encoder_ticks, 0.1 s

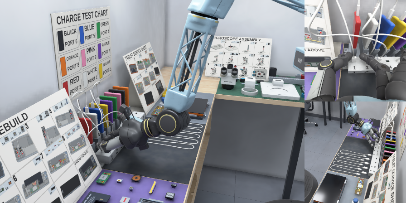R joints -25 66 -2 100 49 -52 75, 870 170 78, 84 -28 -46, -29 -96 7, 20, tips 0 -21 176, 30 126 155, 0 22 178, -30 126 155. Torso joints 598. Base. Camera 640 1054 574, 7 -93 -36, -100 -8 1
1768,2797,2031,3186,2600,1456,2901,20,0,-21,176,30,126,155,0,22,178,-30,126,155,598,0,0,2048

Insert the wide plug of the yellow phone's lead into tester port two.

1769,2797,2031,3186,2599,1456,2902,11,0,-13,176,30,126,155,0,15,179,-30,127,155,598,0,0,2048
